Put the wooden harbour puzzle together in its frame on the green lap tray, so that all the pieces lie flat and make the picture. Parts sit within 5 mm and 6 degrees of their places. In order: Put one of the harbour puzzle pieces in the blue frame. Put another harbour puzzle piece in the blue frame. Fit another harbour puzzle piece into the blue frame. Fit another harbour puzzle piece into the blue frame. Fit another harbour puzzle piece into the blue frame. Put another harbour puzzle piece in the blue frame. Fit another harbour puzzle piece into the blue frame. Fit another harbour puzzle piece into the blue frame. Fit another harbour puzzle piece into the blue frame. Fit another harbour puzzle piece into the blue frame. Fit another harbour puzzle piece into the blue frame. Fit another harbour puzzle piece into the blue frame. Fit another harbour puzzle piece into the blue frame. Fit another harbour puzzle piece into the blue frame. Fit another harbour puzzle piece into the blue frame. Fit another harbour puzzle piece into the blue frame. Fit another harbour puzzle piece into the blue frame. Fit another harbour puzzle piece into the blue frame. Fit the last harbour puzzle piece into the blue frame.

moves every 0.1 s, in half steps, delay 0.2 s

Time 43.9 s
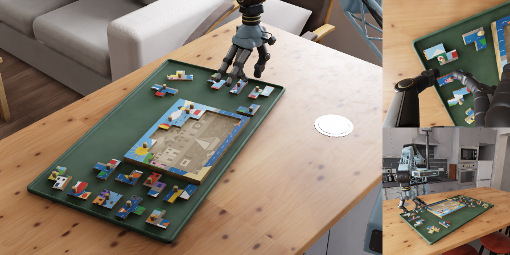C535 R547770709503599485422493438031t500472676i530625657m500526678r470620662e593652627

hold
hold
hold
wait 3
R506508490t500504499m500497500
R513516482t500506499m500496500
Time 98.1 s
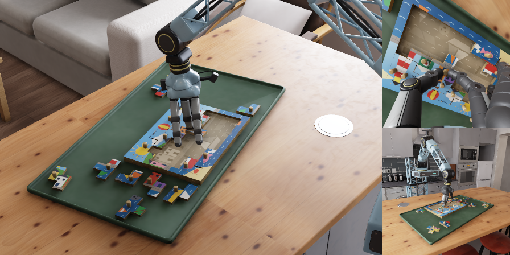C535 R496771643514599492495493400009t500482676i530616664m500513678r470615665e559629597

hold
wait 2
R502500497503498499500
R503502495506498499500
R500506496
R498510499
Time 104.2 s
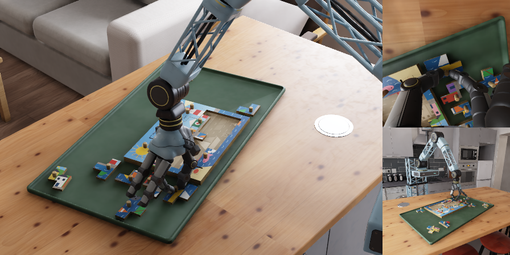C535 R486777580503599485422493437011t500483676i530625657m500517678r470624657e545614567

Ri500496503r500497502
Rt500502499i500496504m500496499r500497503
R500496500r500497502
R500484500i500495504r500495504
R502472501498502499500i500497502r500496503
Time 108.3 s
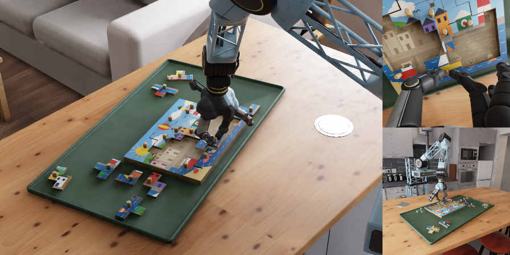C535 R513771626496599515575494565009t500484676i530616664m500516678r470616664e533616541

R500512500
R502510497
R501508494
R501508494
R501508498
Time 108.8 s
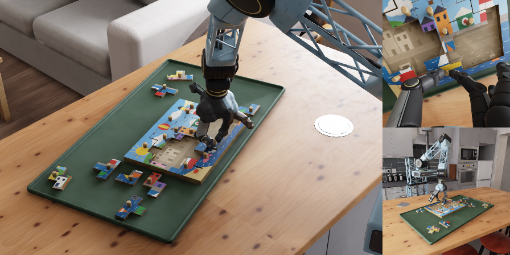C535 R513774625496599515577494564009t500484676i530616664m500516678r470616664e532618542

hold
R502504501
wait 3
R502502501t500501500m500498499
R502500501t500501500m500499500
Rt500499500m500501500
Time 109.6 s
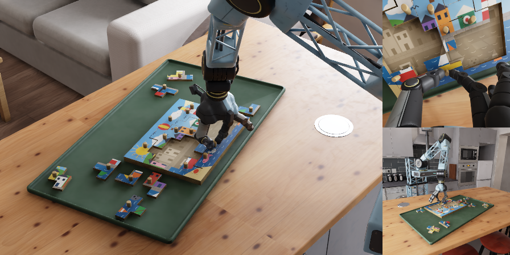C535 R513775625496599514577494564009t500484676i530616664m500516678r470616664e532618542

hold
Rt500498500m500502500
R500500500
Rt500494500i500501500m500505500r500501500
R500494500t500488500i500505497m500508500r500504497
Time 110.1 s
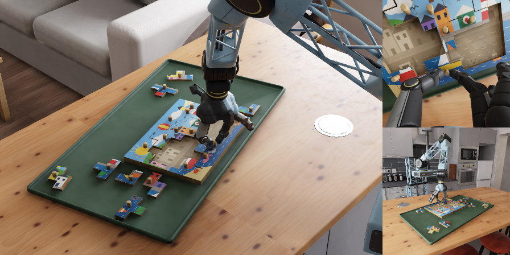C535 R513775625496599515577494564012t500483676i530616664m500518678r470616664e532618542

R500482500t500485500i500506495m500508500r500506495
R498476496500502500500t500491500i500506495m500505500r500505495
R492478490t500497500r500503497
R477484476500504500500i500503497
R461488461500508500500i500501499
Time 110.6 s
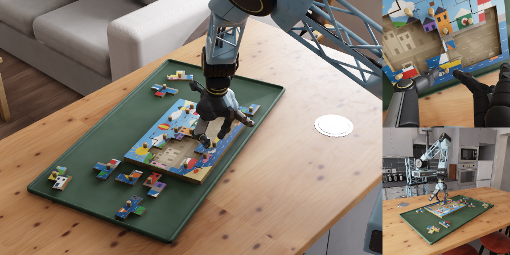C535 R512771624496599515577494563033t500470676i530623658m500526678r470618663e532616539

R445494444500510500500
R432498431500512500500
R423500423501514498500
R418500416501516498500
R415500414500516500500e475538404
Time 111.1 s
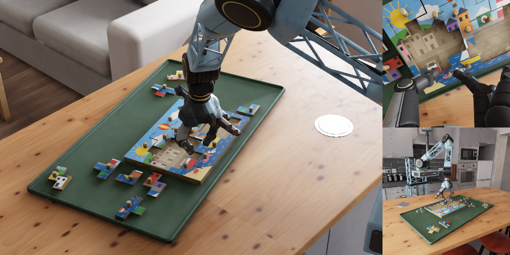C535 R499769612497599515582494557032t500471676i530625657m500526678r470616665e529617527

R417500415500516500500
R423502423500514500500
R432502431500512500500
R449502447500510500500
R464502463500506500500
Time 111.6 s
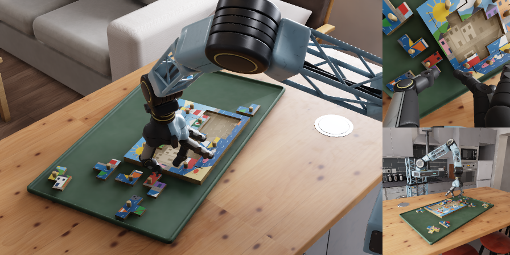C535 R478769590500599516589493544032t500471676i530625657m500526678r470616665e523627503

R478504479
R489506491499502502500
R495504497
R498502499
hold
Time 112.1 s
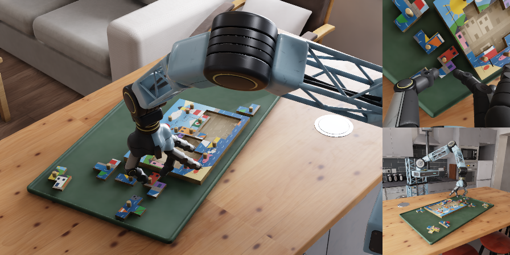C535 R471770583501599515591493540032t500471676i530625657m500526678r470616665e521631495

R502500501
hold
hold
hold
R494508510t500502500m500497500r500509492
R487516520t500505500m500494500
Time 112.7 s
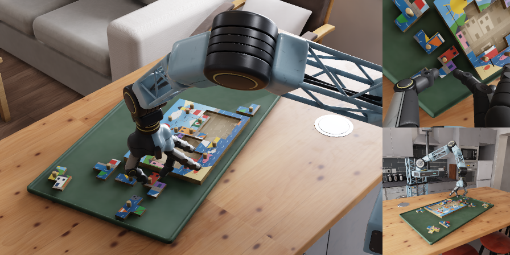C535 R471770583500599515591494540032t500471676i530625657m500526678r470616665e521631495

R483526527
R484528525t500505500m500494500
R491524518t500505500m500494500
R495516508500500500500t500505500m500494500
R499508502t500505500m500494500
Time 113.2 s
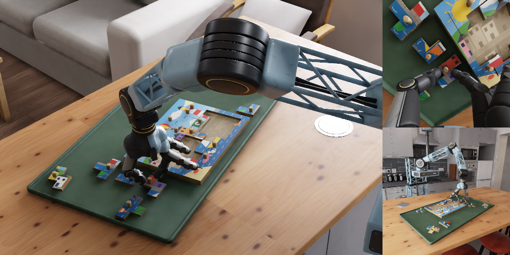C535 R467775588501599515591493540021t500476676i530625657m500520678r470620661e518637500

Rt500505500m500494499
Rt500505500m500494499
Rt500501499m500496498r500504496
Rt500501499i500496503r500502498
Ri500495504r500501499
